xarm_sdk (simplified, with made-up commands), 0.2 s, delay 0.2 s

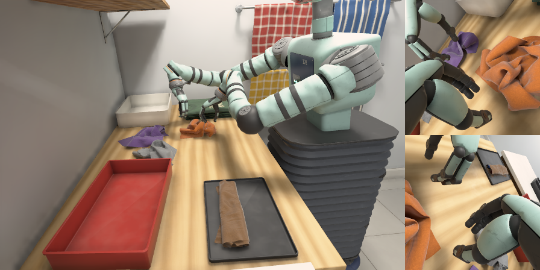R 562 -167 896, 10 0 -100, -32 95 -3, 30, tips 13 18 105, 18 61 106, 3 60 105. L 440 -139 870, 0 0 -100, -99 14 0, 30, tips 13 -18 104, 18 -61 105, 4 -60 105. Base. Camera 522 838 1258, -4 -90 -43, -100 7 -5
right.set_servo_cartesian([562.3, -167.1, 896.1, -178.0, 5.2, -160.9])
right.set_gripper_position(315)
right.move_thumb(12.7, 18.1, 104.7)
right.move_index(17.6, 60.6, 105.5)
right.move_middle(3.5, 60.4, 105.2)
left.set_servo_cartesian([440.0, -139.0, 869.6, -180.0, 0.2, -98.1])
left.set_gripper_position(316)
left.move_thumb(12.8, -18.0, 104.4)
left.move_index(17.6, -60.7, 105.1)
left.move_middle(3.8, -60.4, 105.5)
base.move(0.0, 0.0, 0.0)

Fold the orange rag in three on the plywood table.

right.set_servo_cartesian([566.0, -159.3, 854.0, -176.5, 5.2, -146.5])
right.set_gripper_position(313)
right.move_thumb(12.8, 18.1, 104.8)
right.move_index(17.5, 60.6, 105.5)
right.move_middle(3.5, 60.4, 105.3)
left.set_servo_cartesian([444.7, -156.6, 845.7, -179.9, 0.1, -98.2])
left.move_thumb(13.0, -18.5, 104.6)
left.move_index(17.6, -60.8, 105.1)
left.move_middle(3.8, -60.6, 105.5)
base.move(0.0, -0.1, 0.0)
